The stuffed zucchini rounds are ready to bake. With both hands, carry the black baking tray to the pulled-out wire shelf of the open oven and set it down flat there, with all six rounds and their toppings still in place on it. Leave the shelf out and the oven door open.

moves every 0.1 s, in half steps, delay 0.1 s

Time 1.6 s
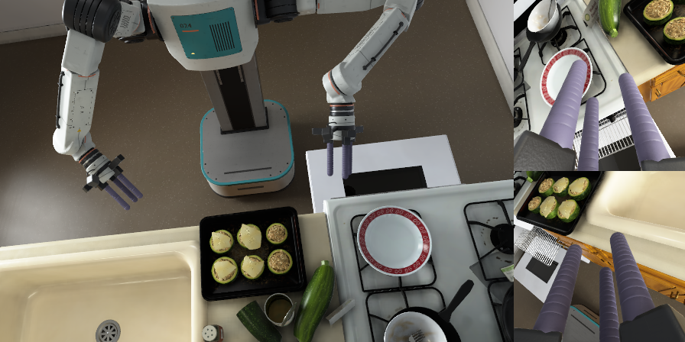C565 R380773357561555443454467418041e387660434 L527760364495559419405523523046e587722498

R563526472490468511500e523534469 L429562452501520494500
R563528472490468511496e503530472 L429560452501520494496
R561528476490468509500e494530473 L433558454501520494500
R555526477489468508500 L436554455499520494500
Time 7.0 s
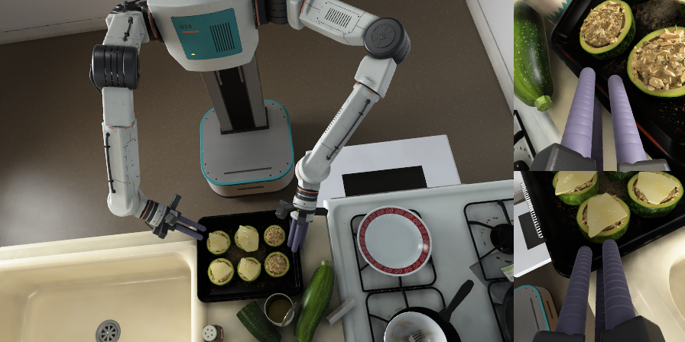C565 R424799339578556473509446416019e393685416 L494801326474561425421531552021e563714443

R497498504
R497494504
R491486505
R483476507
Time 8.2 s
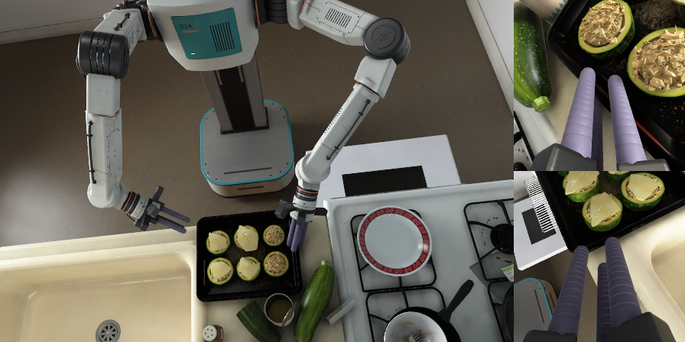C565 R413790343577558473510447416025e388678419 L494801326474561426421531553020e563715443

hold
hold
R495498503
R495498503
hold
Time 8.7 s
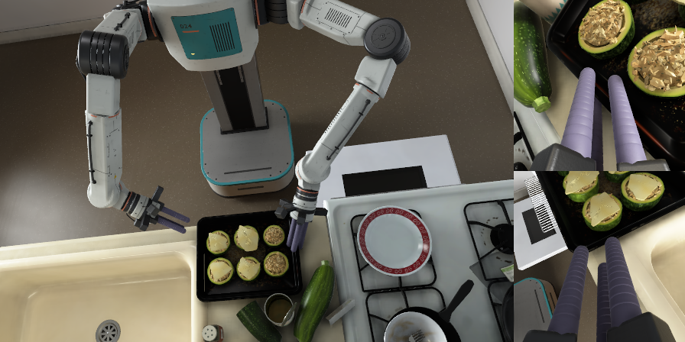C565 R413790343577558473510447416025e388678419 L494801326474561426421531553020e563715443

hold
R505510497500502498500
R511522492500504498500
R522530487498504500500
R531530487e523532486
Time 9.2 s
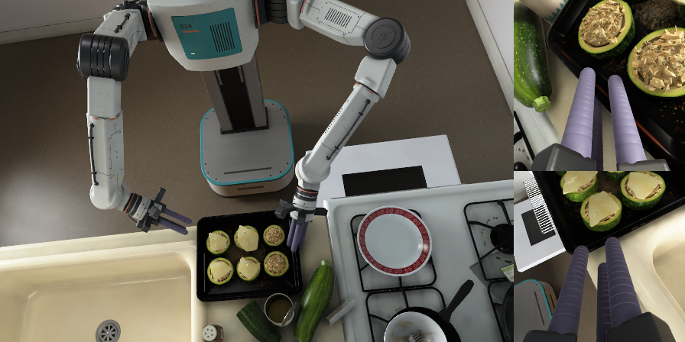C565 R414793342577557472509447415025e388679418 L494801326474561426421531553020e563715443

R528524488500502500500
R521516493
R516508499
R514502502500500500496 L493494503
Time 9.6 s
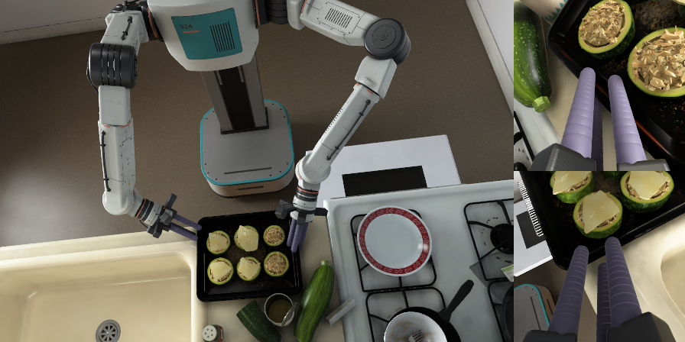C565 R421799339577557471508447415025e391684416 L494801326474561426421531553020e563715443

R508502503
R500502502498500500491
R494502501
R496500501
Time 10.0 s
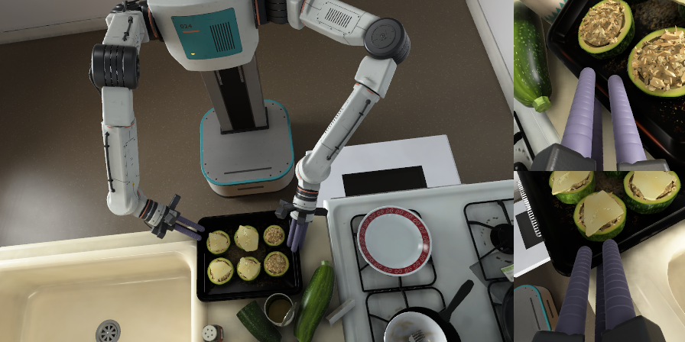C565 R423800339577557471508447416017e392685416 L494801326474562426421531553020e563714443

R496500501500500500500
hold
hold
R496500501500500500482
hold
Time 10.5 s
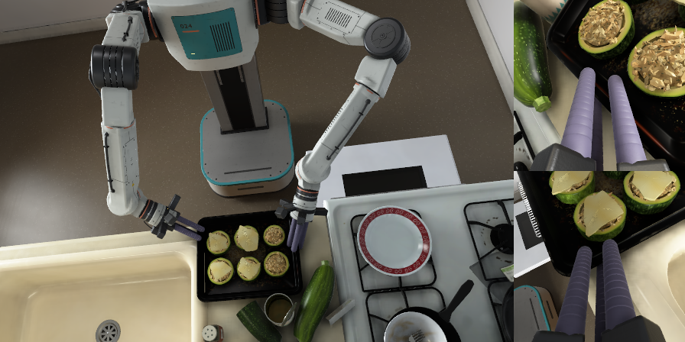C565 R423800339577557471508447416017e392685415 L494801326474561426421531553020e563714443

hold
hold
L493496503499502496500
hold
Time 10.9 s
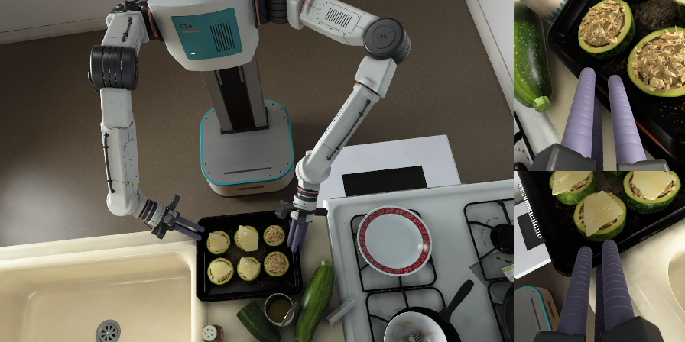C565 R423800339577557471507448415016e391685415 L494801326474562426421531553020e563714443

L493494503
hold
hold
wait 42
R496496501 L493490503
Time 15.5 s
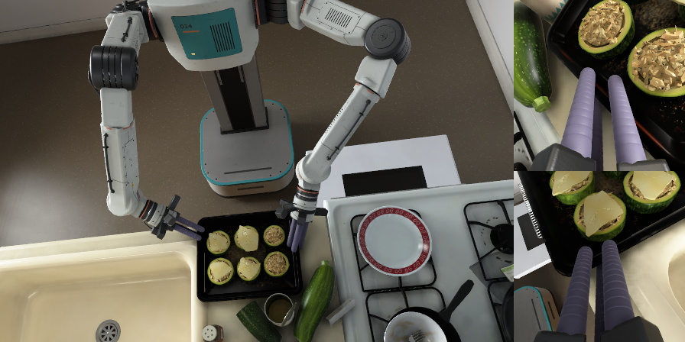C565 R423800339577557471507448415016e391685415 L494801326473561426421531553020e563715443

R496490501 L493486503
R495480503 L493476503
R497470504e513488510 L495468505
R500468502e513490508 L497466506
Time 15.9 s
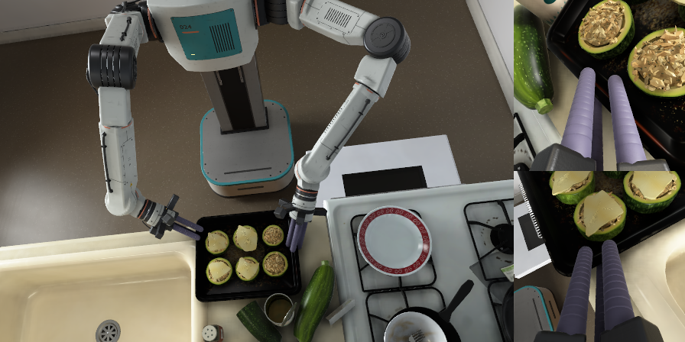C565 R422799339577557472507448415016e391684416 L493799326473562426421531554020e562713443

R502472502e509492506 L499470506
hold
hold
hold
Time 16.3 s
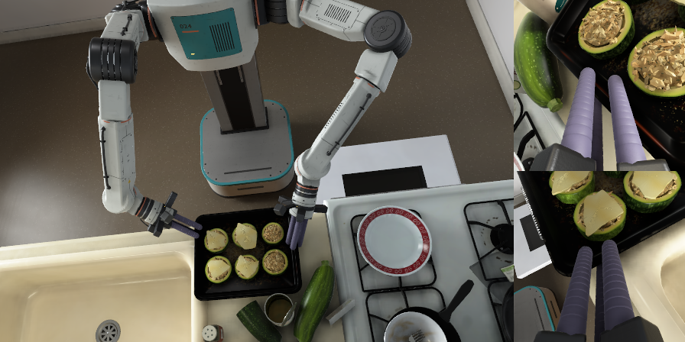C565 R422794339577557472507448415016e392681418 L493794326474561426421531553020e562709444

L495494503
hold
hold
R500494502
hold
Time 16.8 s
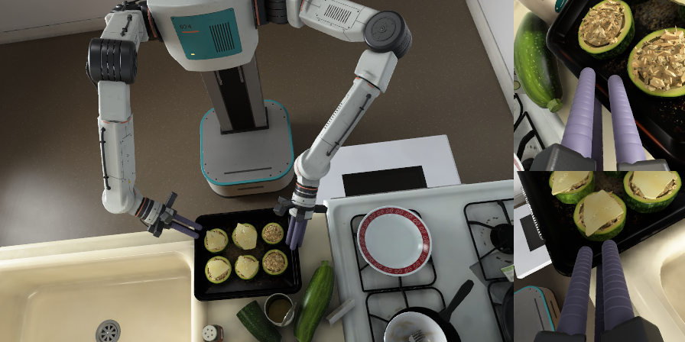C565 R422794339577557472507448415016e392681418 L493794326474561426421531553020e562709444

hold
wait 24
Re490502498
Re470496497
Re456494495
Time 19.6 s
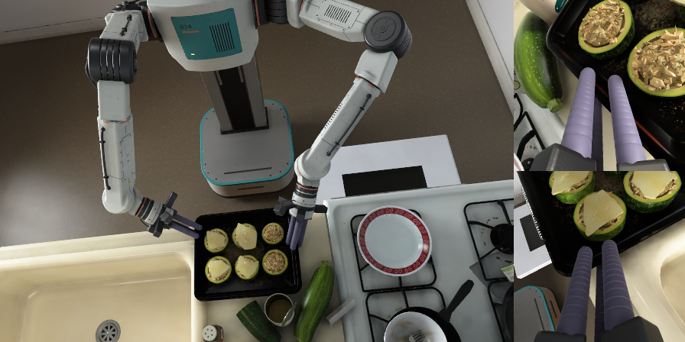C565 R422794339577557472507448415016e391681418 L493794326474561426421531553020e562709444

Re450494496
Re450498496
Re450500496
Re448502495 L497494504
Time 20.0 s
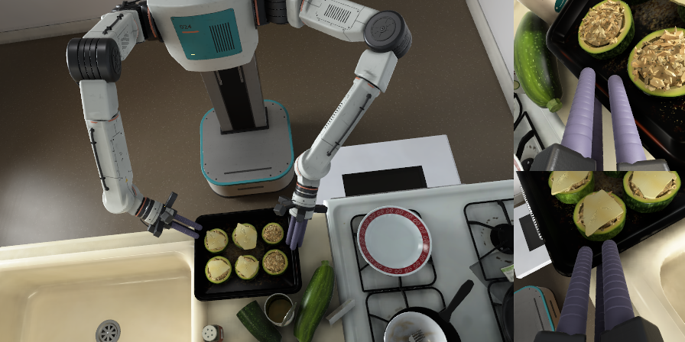C565 R422794339577557471507448415016e380679417 L493794326474561426421531553020e562709444

Re448504497
Re448508497
Re450510498
Re452512498
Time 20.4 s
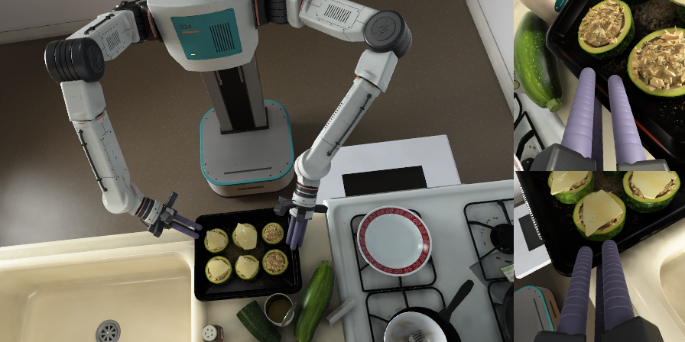C565 R422794339577557471507448415016e368678418 L493794326474562426421531553020e563709444

Re452514498
Re452516498
Re454520498
Re458520499
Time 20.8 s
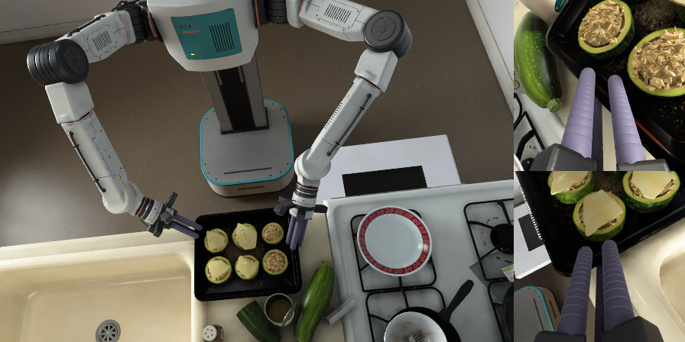C565 R422794339577557471507448415016e357680418 L493794326474562426421531553020e563709444

Re460522499
R501494504e460524499
Re462524500
Re466526498
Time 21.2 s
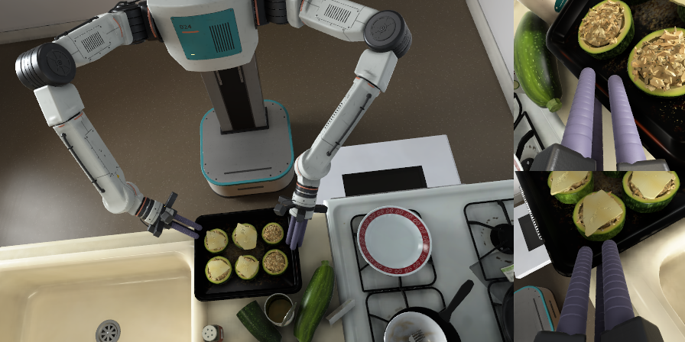C565 R422794339577557471507448415016e346684419 L493794326473562426421530553020e563709444

Re468526499
Re472526499
R500494514 L496492513
R501490531 L497488530
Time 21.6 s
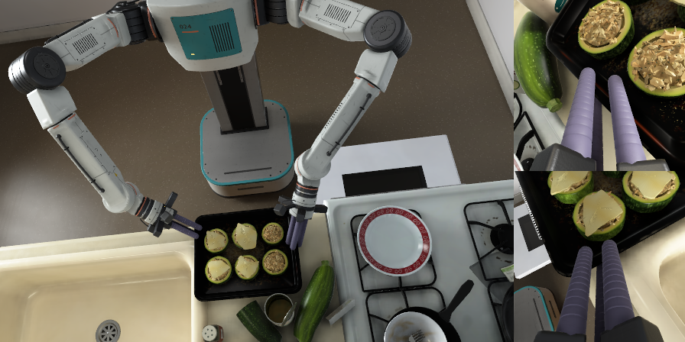C565 R422794339577557471507448415016e338688420 L493794326473562426421530553020e563709444

R503480553 L500482551
R504476574 L500478571
R510474589 L508474586
R518472598 L514474598
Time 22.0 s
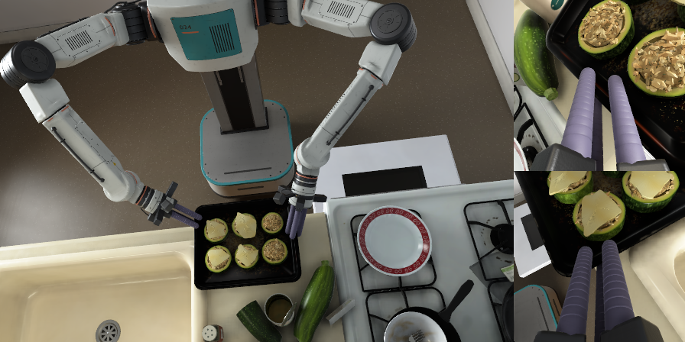C565 R422792349576557470506448415016e331686425 L493792336474562426421531553020e568709451

R528472600 L526474598
R539474598 L537474595
R546478589 L543478586
R550482577 L547480573
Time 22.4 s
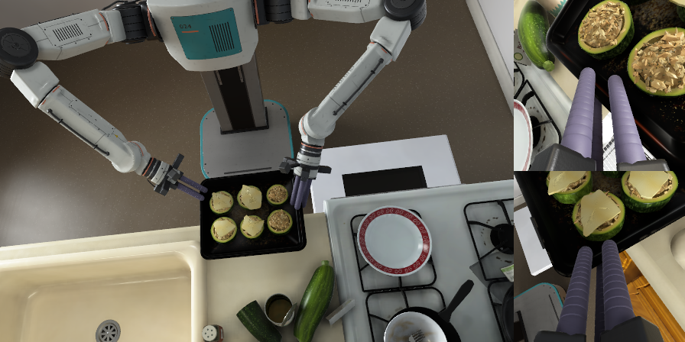C565 R428786369576558470506447415016e319686434 L499786357473562426421531554020e579710471

R552484567 L549482561
R549486557e482554489 L546486550
R549488549e495544483 L546488542
R547490544e506536479 L544488538
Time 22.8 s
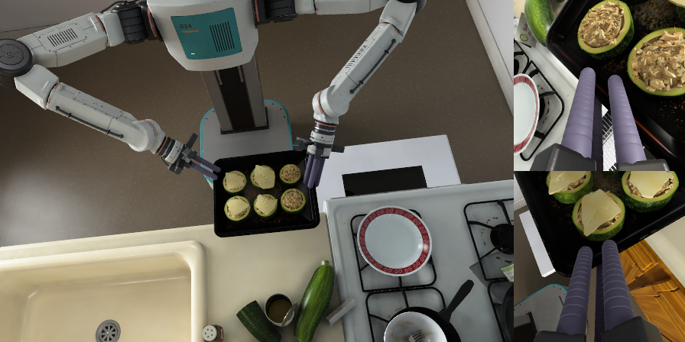C565 R438783383576558470506448415016e310699435 L510783371473562426422531554020e586719493

R552490543498496500500e512532474 L546490538499502496500e499586579
R558488542e524530465 L552490539e494574576
R562488543496496499500e535526461 L558492542e486560575
R571490546 L568490544e481554578
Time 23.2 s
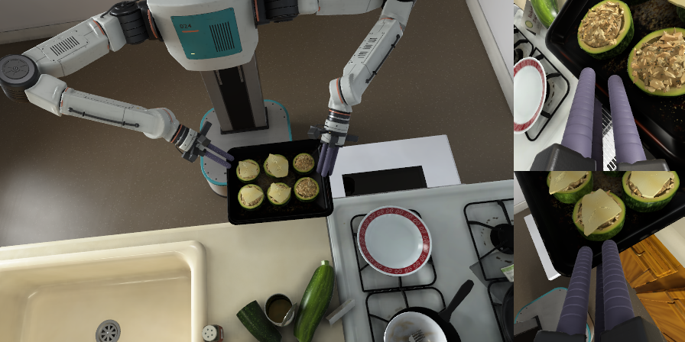C565 R449781392576558470506448415016e312708430 L521781378472562426422530555020e586739511

R583492550 L580490546
R593492552498496500500 L590494547
R595494550498498500500 L592496546e467550565
R595496550 L592496546499502496500e469542556
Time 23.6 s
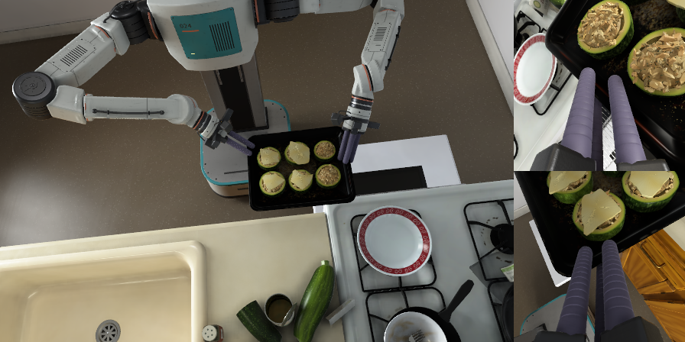C565 R467780401576557469505447415016e325714418 L538780388472562426422530555020e580751530

R593496550 L590496545
R591498550 L590500545
R591500548 L588500545
R593502548498496500500 L590502545
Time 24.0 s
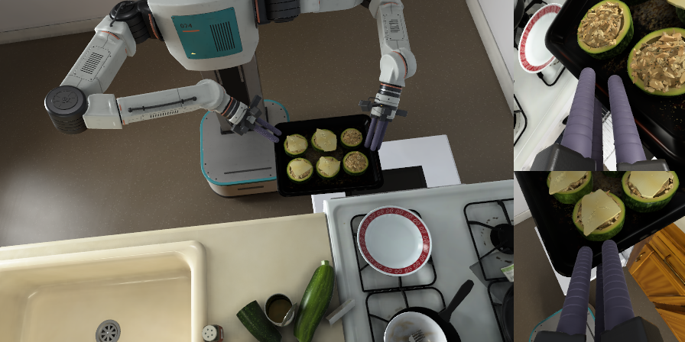C565 R488780411576557468504448415016e349717407 L559780397471562427423530556020e574758541

R593504548 L590506543
R594506546 L590508543
R592510544 L590510543
R590514541 L589514541
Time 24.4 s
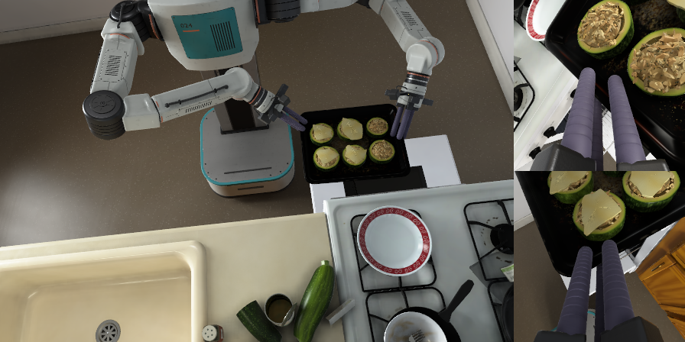C565 R510782421576557468504448415016e375719403 L581782406471562427423530556020e571760546

R593518540 L589520539499500494500
R591524537 L589526535
R590530533 L588532533
R581534528 L579536527
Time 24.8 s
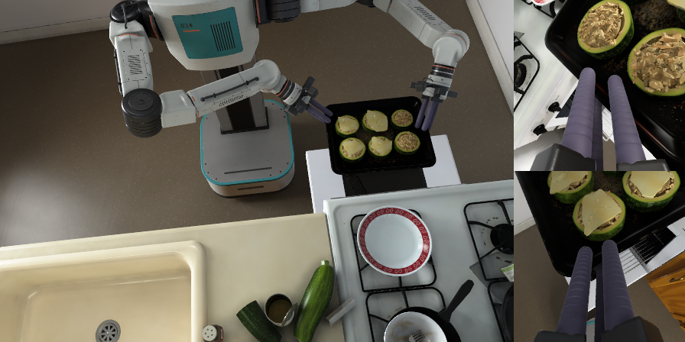C565 R531787430576557468504448415016e398724406 L601787415471562427423530556020e571759546

R567534521 L565536521
R550528514498498500500 L548530514
R533522509 L531524507
R517512505 L513514504
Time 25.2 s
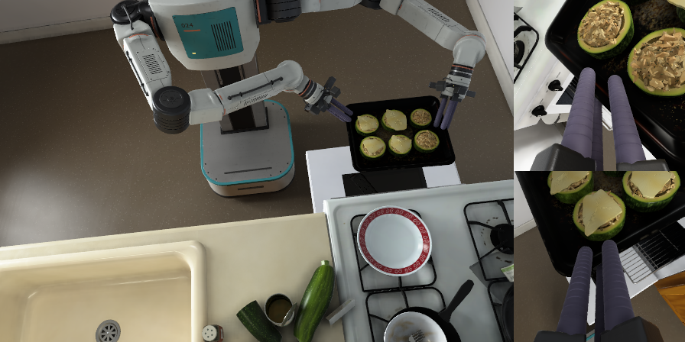C565 R547796434576557468504448415016e414731412 L618796419471562427423530556020e573759542

L502502502
hold
hold
hold
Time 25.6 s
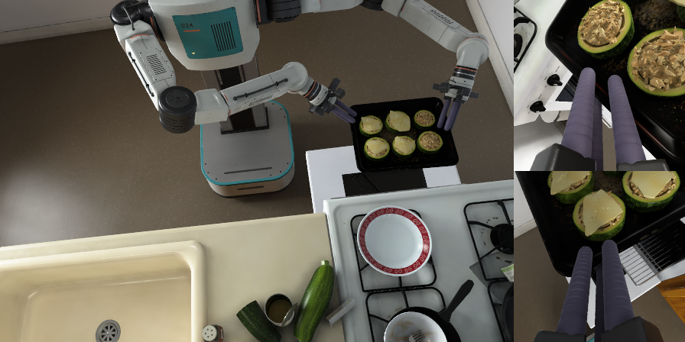C565 R549798434576557468504448415016e416733413 L620798419471562427423530556020e574759541

hold
L496496501497502495500
hold
hold
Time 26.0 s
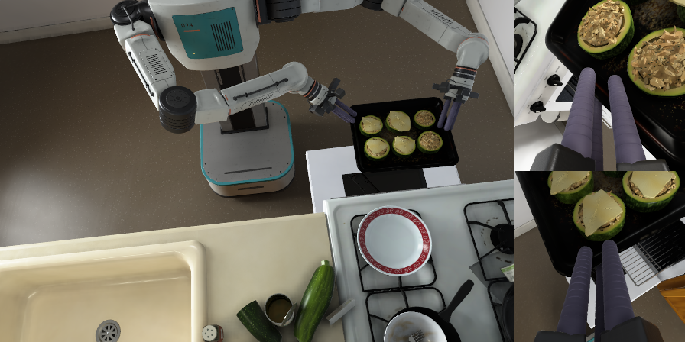C565 R549798434576557468504448415016e416733413 L620798419471562427423530556020e574759541

R495498503 L493498503
R495504503e502512500 L493504503e500508500
R496512501e502520500 L494512501e502516500
R498520502e502524500 L494520501e502526498
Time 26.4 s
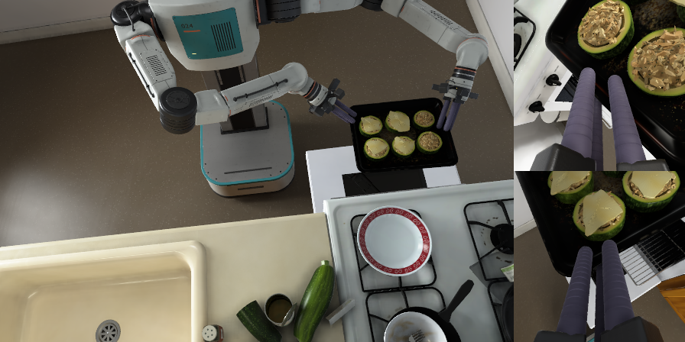C565 R549799434576557468504448415016e416734413 L620799420471562427423530556020e574760541

R498526502e504530501 L496526501e500534498
R498532502e504536503 L496534501e500540498
R496540501e504540503 L494540501e500544498
R496544501e504544503 L494546501e498546498
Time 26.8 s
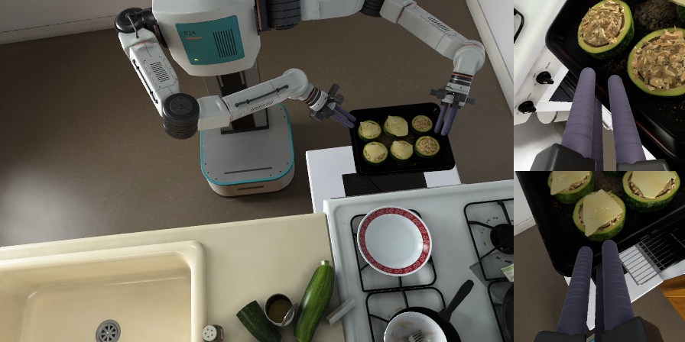C565 R549808434576557468504448415016e416742413 L620808419471562427423530556020e574766541

R498542502e504542503 L494544501e498544498
R498536502e504536503 L496536501e500540500
R498536502e504538501 L495536503e500542500
R498536502e504540501 L493536503e500544500
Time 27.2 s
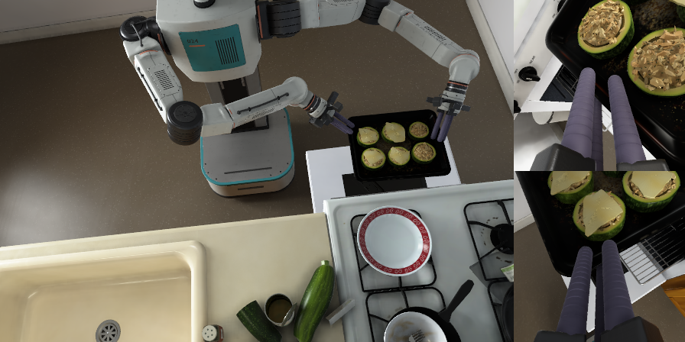C565 R549818434576557468504448415016e416751413 L620818419471562427423531556020e574776541

R496536501e504538501 L494536501e500544498
R496536501e504538501 L494536501e500544498
R498536502e504540503 L496538501e500544498
R498534502e504538501 L496536501e500544498
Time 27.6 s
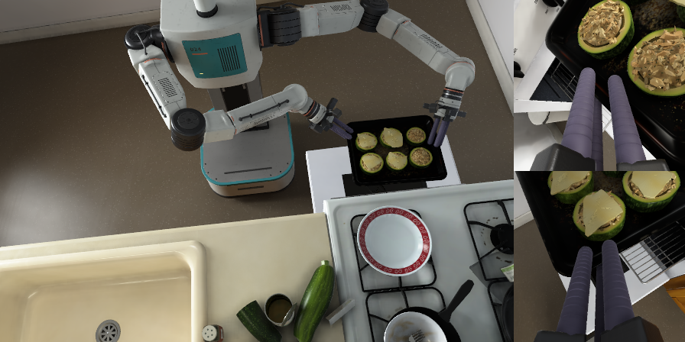C565 R549827434576557468504448415016e416761413 L620827419471562427423531556020e574785541

R498534502e504538501 L494536501e500544498
R496538501e504540501 L494538501e500544500
R496538501e504540501 L494540501e500544500
R498540502e504542503 L496540501e500546500
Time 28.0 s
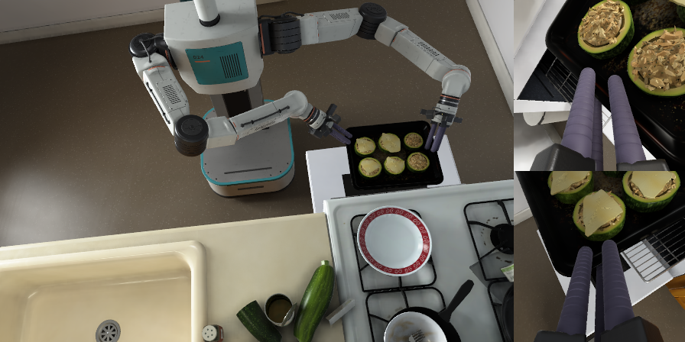C565 R549837434576557468504448415016e416771413 L620837419471562427423531556020e574795541

R498538502e504542503 L496540501e498546498
R498532502e504534501 L496532501e498540500
R498528502e502530500 L496530501e500538500
R498534502e502536500 L494534501e500542500
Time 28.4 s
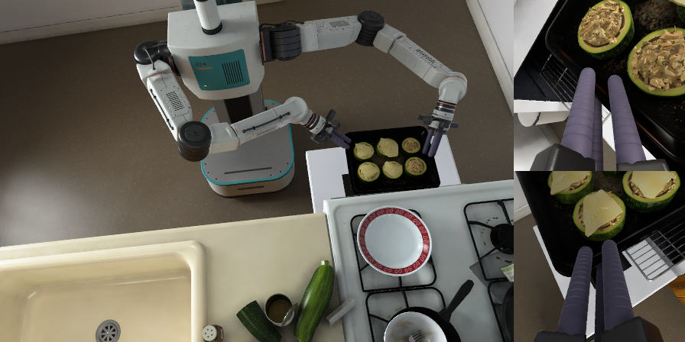C565 R549846434576557468504448415016e416780413 L620846419471562427423531556020e574804541

R498536502e502540500 L496538501e500544500
R498536502e502540500 L496538501e498546500
R498536502e502536500 L496536501e498544500
R498534502e502536500 L496534501e500542500
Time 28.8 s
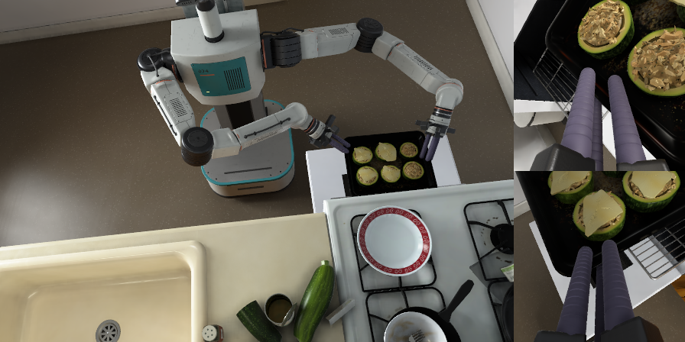C565 R549855434576557468504448415016e416789413 L620855419471562427423530556020e574813541

R498536502e502538500 L496536501e500544500
R498538502e502540500 L494540501e500546500
R498540502e502542500 L494540501e498546500
R498534500e502536500 L496536501e498542500
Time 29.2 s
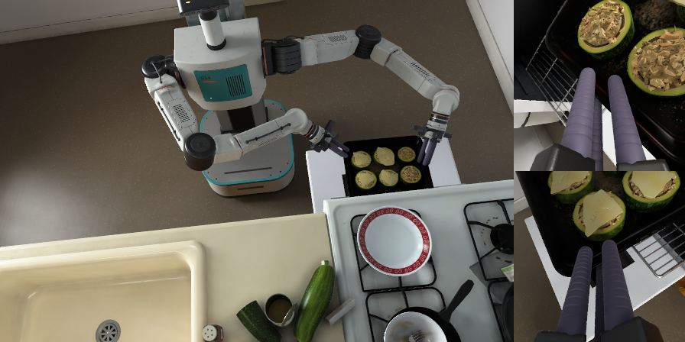C565 R549865435576557468504448415016e416799413 L620865420471562427423531556020e574823541

R498532500e502534500 L496532501e500540500
R498532502e502536500 L496534501e500542500
R498530502e502536500 L494532501e500542500
R498524502e502530500 L496524501e500540500
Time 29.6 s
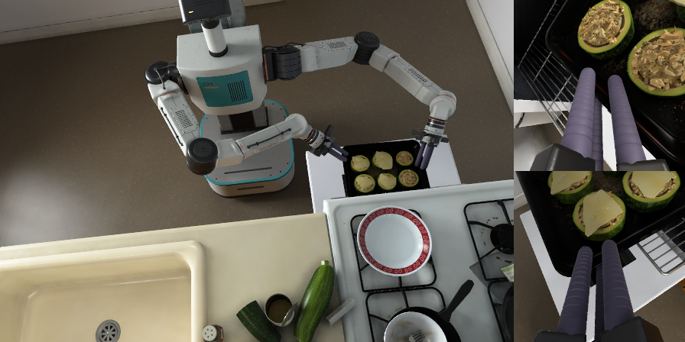C565 R549873434576557469504448415016e416808413 L620873420471562427423531556020e574832541

R498516500e502522500 L496516501e500532500
R498510500e502512500 L496510501e500520500
Re500506500 L494502501
hold
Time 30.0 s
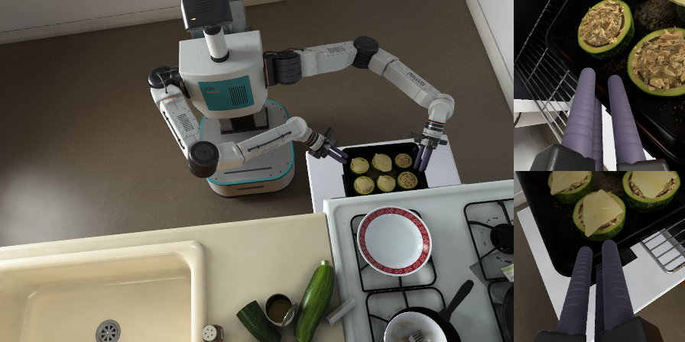C565 R549878434576557469504448415016e416813413 L620878420471562427423531556020e574839541

hold
hold
hold
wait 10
Le504488503
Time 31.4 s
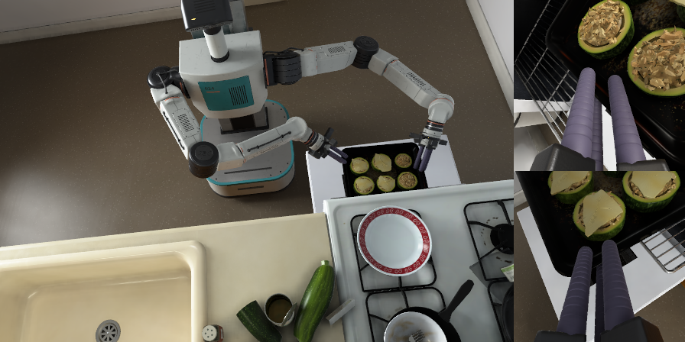C565 R549878435576557469504448415016e416814413 L620878420471562427423531556020e574839541

Le507474505
Le507472505
Le508474503
Le508474501
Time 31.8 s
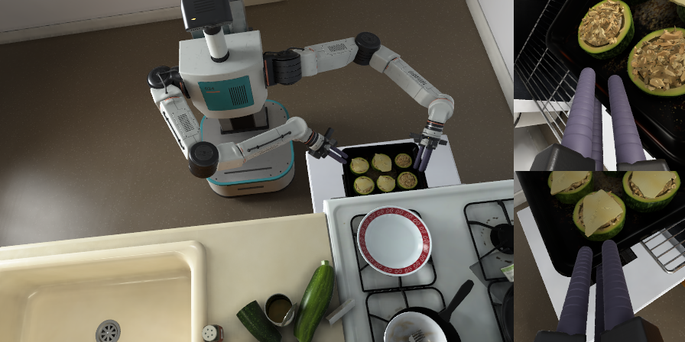C565 R549878435576557469504448415016e416814413 L620878420471561426423531556020e575834542

Le506472503
Le506470503
Le506474501
Le506474499
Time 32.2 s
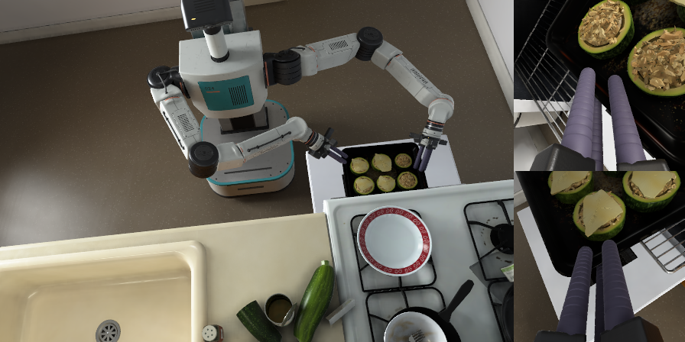C565 R549878435576557469504448415016e416814413 L620878420471561426423531556020e576828543

Le506472499
Le507474497
Le507476495
Le507476495
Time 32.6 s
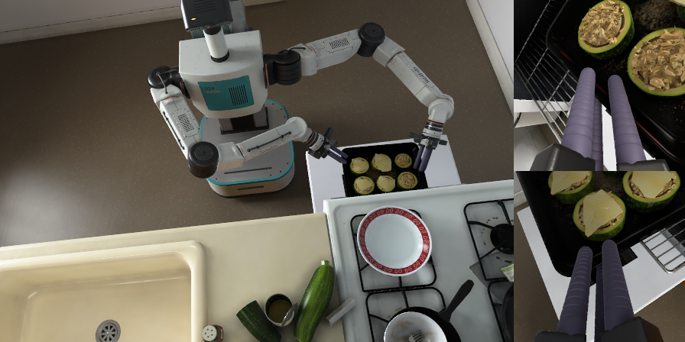C565 R549878434576557469504448415016e416814413 L620878420471561426423531556020e577822543

Le505478497
Le505476497
Le505476495
Le505476495
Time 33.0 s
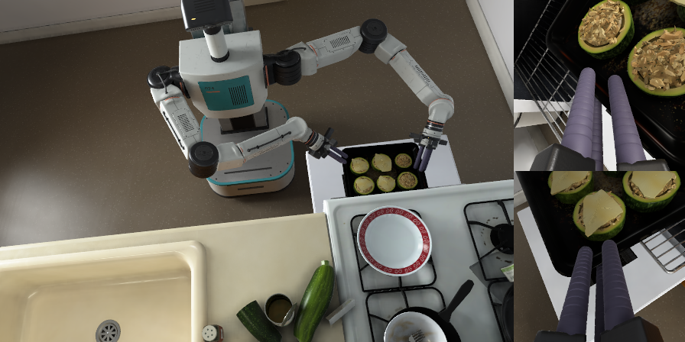C565 R549878434576557469504448415016e416814413 L620878420471561426423531556020e578817542

Le505474493
Le505478493
Le506478491
Le505478493
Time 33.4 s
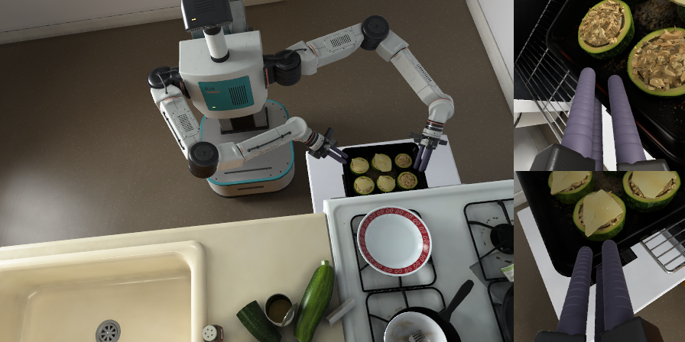C565 R549878434576557469504448415016e416814413 L620878420471561426423531556020e579812541

Le506480491
Re506496503 Le504480490
Le504478488
Le504482490
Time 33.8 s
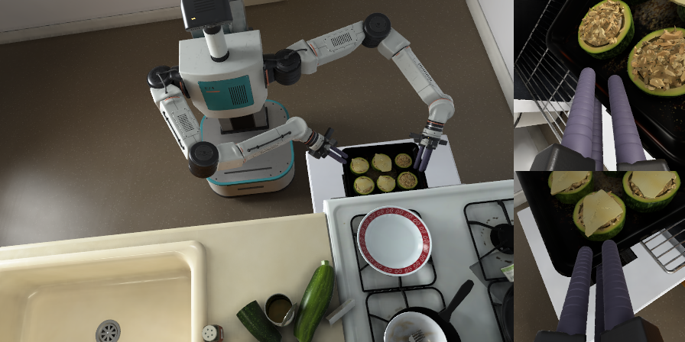C565 R549878434576557469504448415016e416814413 L620878420471561426423531556020e580807540

Le504480488
hold
Le504484488
Le504478487
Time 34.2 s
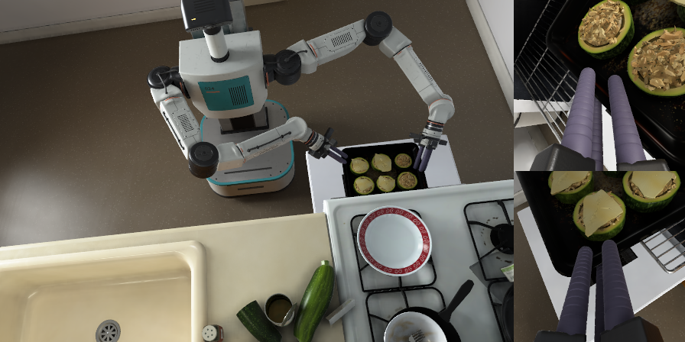C565 R549878435576557469504448414016e416814413 L620878420471561427423531556020e580803538

Le502480490
R498496500 L496496501e502484490
R498500489 L496500489e507496481
R500504476 L498506475e511504471
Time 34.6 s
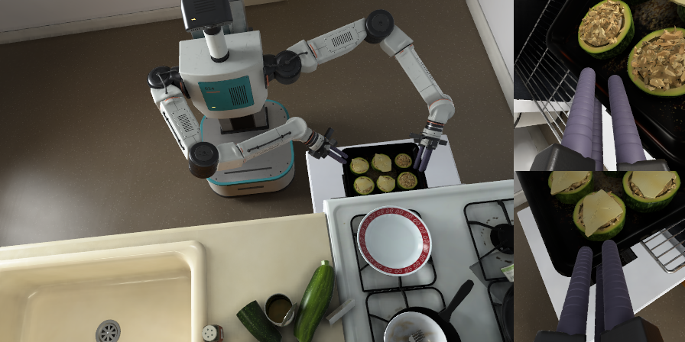C565 R549878434576557469504448415016e416814413 L620878419471561426423531556020e581798536

R503512458 L499514459
R503518444 L501518443
R504522428496498501500 L502522427
R506528416 L504528417
